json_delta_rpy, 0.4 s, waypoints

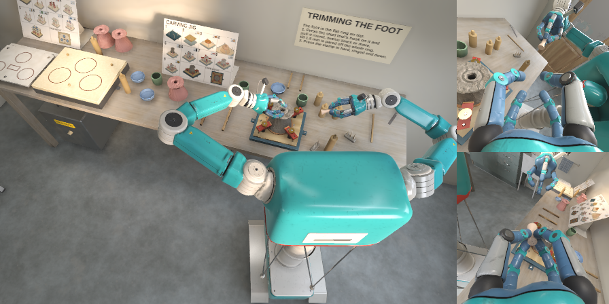R 397 -76 300, 1 94 -34, 91 -15 -39, 10, tips 0 -12 122, 10 0 123, 0 11 123, -13 0 123. L 397 135 307, 1 -93 -37, -16 -37 92, 36, tips 0 25 123, 25 0 123, 0 -25 124, -24 0 123. Base. Camera -386 348 1256, 52 0 -86, 0 -100 0

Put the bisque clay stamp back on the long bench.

{"right": {"position": {"x": -22.5, "y": -103.7, "z": -48.6}, "rotation": {"roll": -36.3, "pitch": 6.1, "yaw": -9.4}, "grip": 0.00, "thumb": {"thumb_x": 0.0, "thumb_y": 9.0, "thumb_z": -5.0}, "index": {"index_x": -15.0, "index_y": 0.0, "index_z": -9.0}, "middle": {"middle_x": 0.0, "middle_y": -15.0, "middle_z": -8.0}, "ring": {"ring_x": 17.0, "ring_y": 0.0, "ring_z": -9.0}}, "left": {"position": {"x": -16.9, "y": 100.2, "z": -24.4}, "rotation": {"roll": 30.7, "pitch": 14.2, "yaw": 17.3}, "grip": 0.29, "thumb": {"thumb_x": 0.0, "thumb_y": 0.1, "thumb_z": 0.0}, "index": {"index_x": -0.3, "index_y": 0.0, "index_z": 0.0}, "middle": {"middle_x": 0.0, "middle_y": 0.7, "middle_z": -0.4}, "ring": {"ring_x": 0.7, "ring_y": 0.0, "ring_z": -0.4}}}
